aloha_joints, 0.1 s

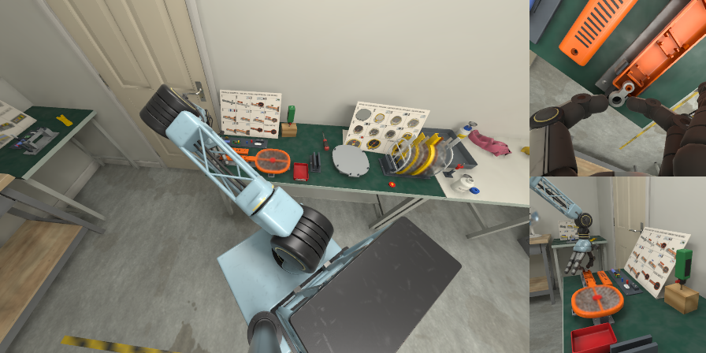R joints -21 63 -34 82 39 53 154, 815 10 48, -8 0 -100, -100 -2 8, 25, tips 0 -26 158, 30 121 160, 0 23 161, -30 115 165. Torso joints 572. Camera 0 164 912, 47 -32 -82, -55 -83 0
[-0.373, 1.101, -0.594, 1.425, 0.688, 0.920, 2.688, 0.17, 0.000, -0.026, 0.158, 0.030, 0.121, 0.160, 0.000, 0.023, 0.161, -0.030, 0.115, 0.165, 0.572]

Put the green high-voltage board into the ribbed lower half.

[-0.378, 1.084, -0.600, 1.430, 0.681, 0.931, 2.691, 0.17, 0.000, -0.026, 0.158, 0.030, 0.124, 0.157, 0.000, 0.023, 0.160, -0.030, 0.120, 0.161, 0.572]
